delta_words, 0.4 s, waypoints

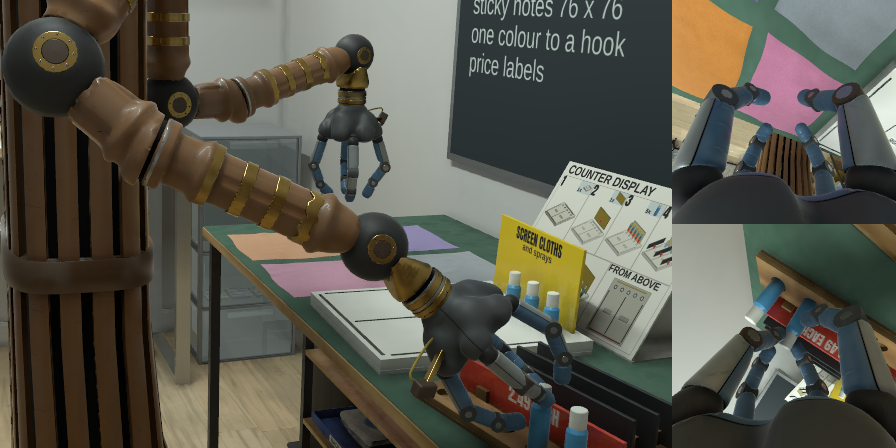R 272 453 1077, 76 64 4, -6 0 100, 17, tips 0 -10 180, 45 0 179, 0 27 182, -32 0 179. L 41 370 1924, 0 100 0, 100 0 9, 60, tips 0 40 179, 40 0 179, 0 -40 179, -40 0 179. Base. Camera 548, 1 23 97, 100 -4 0

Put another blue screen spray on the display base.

R up 30 tipaway 0 close 15t500504498i500500500m500495497r500500500 L away 1 tipaway 0 open 1i500500500m500500500r500500500 B500500500
